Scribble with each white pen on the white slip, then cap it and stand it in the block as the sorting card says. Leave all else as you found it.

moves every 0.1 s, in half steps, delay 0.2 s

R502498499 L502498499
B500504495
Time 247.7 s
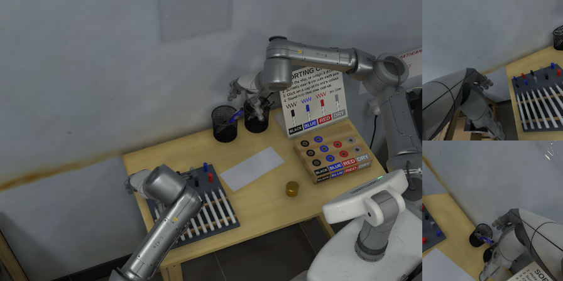C551 R515848561500600500436500577104t509490633i525612635m507613635r489613631e615816559 L448848479500600500564500423104t509510633i525388635m506387635r489387631e433834384

B500516483
B500531467
B500544452
B500553442
B501558436
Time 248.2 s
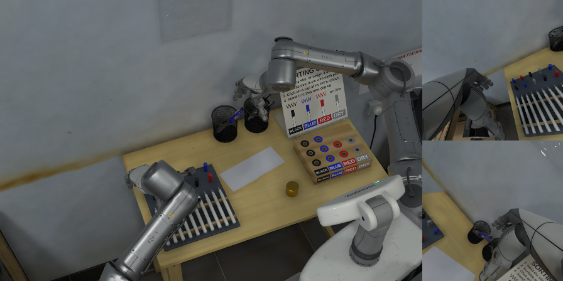C551 R520848561500600500442500581104t509490633i525612635m507613635r489613631e618816553 L447848484500600500558500419104t509510633i525388635m506387635r489387631e427834388

B501558436
B501553441
B500544451
B500532465
B500516482
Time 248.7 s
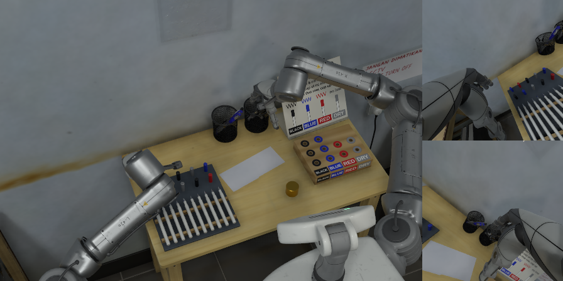C551 R530848555500600500461500592104t509490633i525612635m507613635r489613631e625816527 L442849496500600500539500408104t509510633i525388635m506387635r489387631e403834407

hold
hold
hold
hold
hold
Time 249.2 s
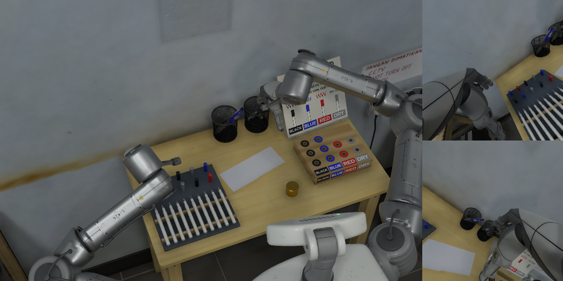C551 R534848554500600500466500594104t509490633i525612635m507613635r489613631e627816518 L443848499500600500534500406104t509510633i525388635m506387635r489387631e396834415

hold
hold
hold
hold
Lr499514501
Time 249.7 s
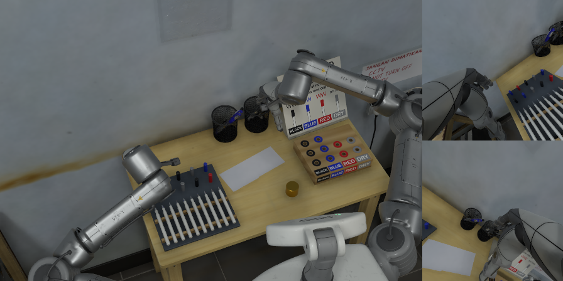C551 R533848554500600500465500594104t509490633i525612635m507613635r489613631e626816518 L442848499500600500535500406104t509510633i525388635m506387635r489387631e396834414

Lr499542493
Li501500500r500565465
Lr501551445
Lr502526454
Lr501505477
Lr501501493
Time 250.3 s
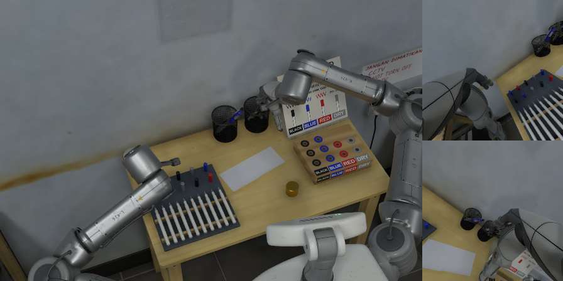C551 R533848554500600500465500594104t509490633i525612635m507613635r489613631e626816518 L442848499500600500535500406104t509510633i526388635m506387635r488453598e396834414

Lr500499495
Lr500499496
Rr499486501
Rr499458493
Ri501500500r500435464
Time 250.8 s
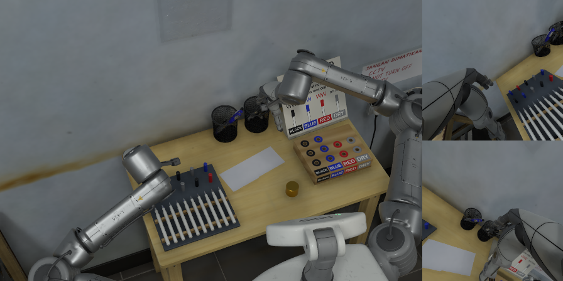C551 R533848554500600500465500594104t509490633i525612635m507613635r489613631e626816518 L442848499500600500535500406104t509510633i526388635m506387635r489456572e396834414

Rr501449445
Rr502475454
hold
Rr501499493
Rt500503501i500499500m500499500r500500495 Lt500497501i500501501m500501500
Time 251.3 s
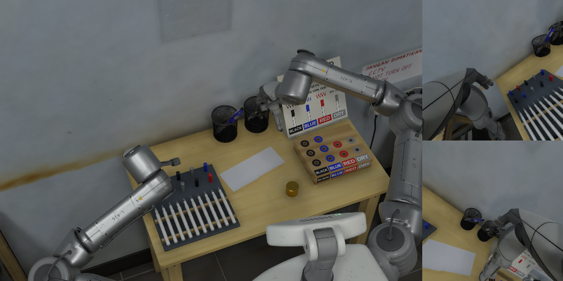C551 R533848554500600500465500594104t509490633i526612635m507613635r489544581e626816518 L442848499500600500535500406104t509510633i526388635m506387635r489456572e396834414

R498500494497508508500t501506501i500495501m500496500 L502504495502506499500t501494501i500505501m500504500
R492500490491520516500t501509501i500492501m500493500 L503510492504516499500t501491501i500508501m500508500
R485502484485532528500t502510500i500491500m500490500r500500499 L504518490506524498500t502490500i500509500m500510500
R481506480480544536500t502509500i500490500m500489500 L506522487506530498500t502491499m500511500
R481508480476554542500t501509499i500491499m500489500 L507526486507536497500t501491500m500511500
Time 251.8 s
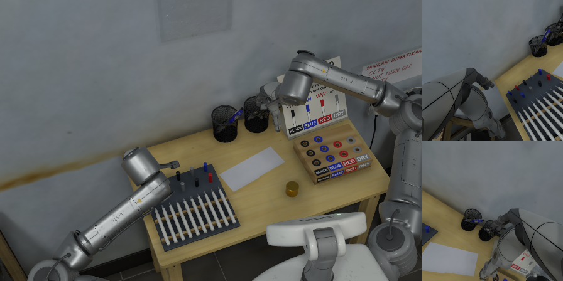C551 R532848553494600497472501596096t510496634i526607636m506609635r489543572e626817519 L443850498501600501530501404094t510504634i525396637m506391635r489456572e396835412

R483506479472558544500t501509500i500490500m500489500 L509532484509540494500t501491500i500503499m500511500
R485506480470560544500t502510500i500490500m500489500 L508536482509544494500t502490500i500507499m500511500
R489506483470560542500t502510500i500489500m500489500 L508538482510548494500t502490500i500510500m500511500
R494506485469562541500t500501500i500499500m500499500 L508538482510548494500t502490500i500510500m500511500
R497506488466562539500t500510499i500495499m500495499r500501498 L508538482510548494500t502491500i500510500m500511500
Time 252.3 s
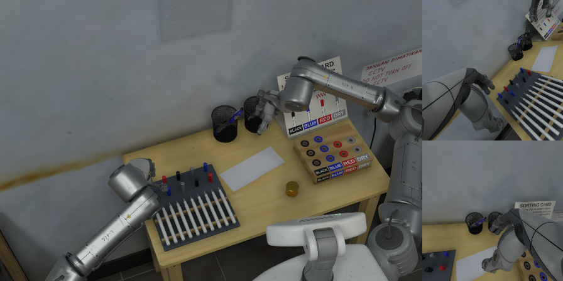C551 R525850548454588488516521596064t512511634i526591636m506591635r489543572e627824519 L445857495505600507496507400067t512489634i526403636m506409635r489456571e393841398

R503506490466562538500t500499500i500498500m500498500r500501500 L508538482511550496500t501491500i500511500m500511500
R505508491465562536500t500503500i500496500m500495500 L508540482511550496500t501491500i500511500m500511500
R510508492464564534500t500507500i500496500m500496500r500499500 L509540484510550494500t501491500i500511500m500505500
R512510493463564532500t500499500i500499500m501500500r500499500 L509540484509550494500t501492500i500511500m500505500
R515510494464564529500t500499500m500501500 L509538484509548494500t500498499i500503499m500503499
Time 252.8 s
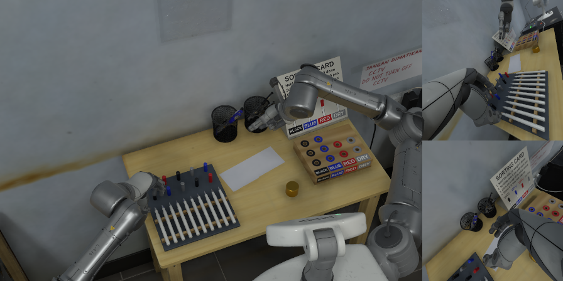C551 R523851545423563501549559564051t513517634i526584635m506584635r489544571e629831519 L447868491513598513453517413035t514475634i526420636m506427635r489456571e393847386

R519512493464564529500t500497500m500501500 L509538484509548494500t500502500i500501500m500501500
R520512492462564528500 L509536484509546496500t500500501i500503500m500501500
R522514491462566528500 L509536484507544497500t500497500i500502500m500502500
R524516490461566526500e505534496 L506534487506538498500t501483496i499508498m500508497r500500497
R526516490463566526500 L504534490506530498500t500498500i500502500m501500500r500501500
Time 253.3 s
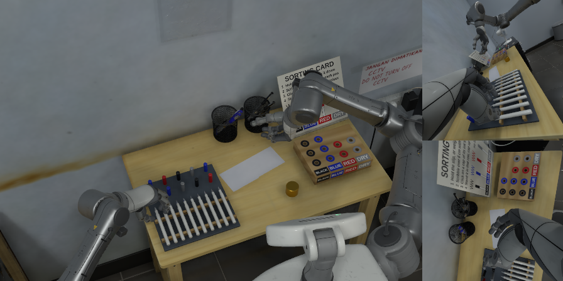C551 R527853545417546532550586507048t513519634i526583635m507583635r489543571e632838518 L449879487524596513422527444024t515470634i526428636m506431635r489456571e395858386

R527516487462566524500 L506530493504522499500t500495499i500503500m500502500r500500499
R529516486460566523500 L504528494502514499500t499507502i501498501m500496502r500500501
R528516484460566523500 L503520497
R527518482459566521500 L501510497500502500500r500500501
R526516479461566520500
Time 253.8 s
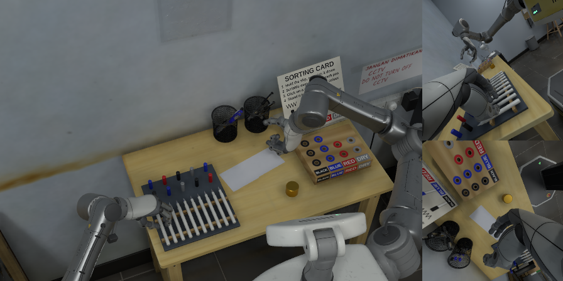C551 R534858544437546563516587453048t513519634i526583635m507583635r489543571e634845516 L450887484529595512411531466012t516463633i526434635m507434635r489457570e397866390

R526516479461566520500
R525516477458566519500 L502498499
R524516475458566519500
R522514474458566519500
R519512473457566517500
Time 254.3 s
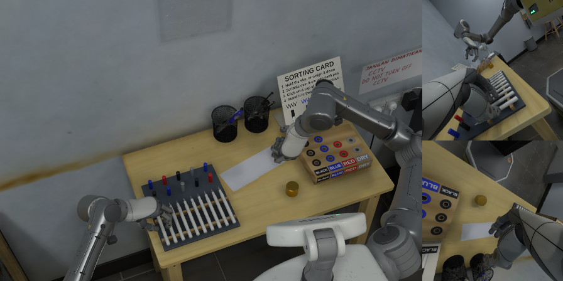C551 R542863539470563572464562430048t513519634i526583635m507583635r489543571e637851514 L450889484529595511411531467018t516467634i526432635m507432635r489457571e397867390

R517510472457566517500e507526491
R515508472457566517500
R512510471455564516500
R508512473455564516500
R507516474457566515500
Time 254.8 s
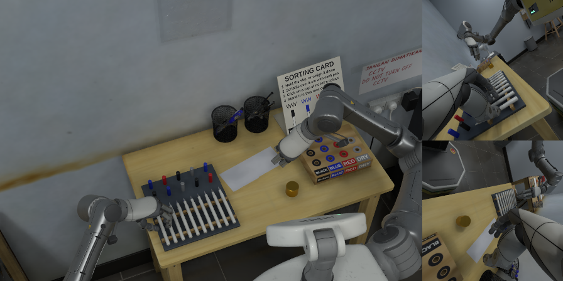C551 R548868531497585552418528450048t513519634i526583635m507583635r489543571e641857511 L450889484529595511411531467018t516467634i526432635m507432635r489457571e397867390

R507522475457566515500
R506532476457560517500
R503544480461554516500
R503550486473538509500
R501550493489518504500
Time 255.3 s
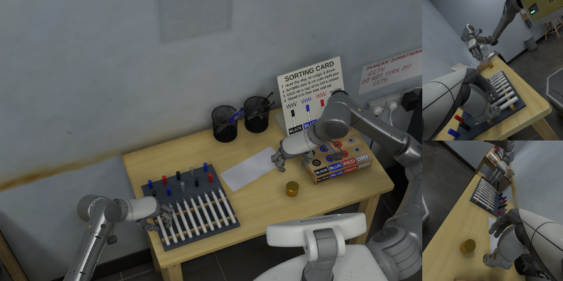C551 R550874523503599513400503500048t513519634i526583635m507583635r489543571e646863507 L450889484529595511411531467018t516467634i526432635m507432635r489457571e397867390

R501536497
R501518497500500500500
R501506497
hold
hold
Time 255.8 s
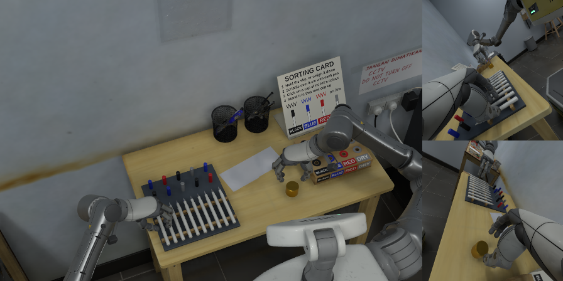C551 R550884521500600500402500517048t513519634i526583635m507583635r489543571e649871502 L451889484529595511411531467018t516467634i526432635m507432635r489457571e397867390

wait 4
R502496499 L501498497
hold
R501498497
R501498497 L501498497
hold
hold
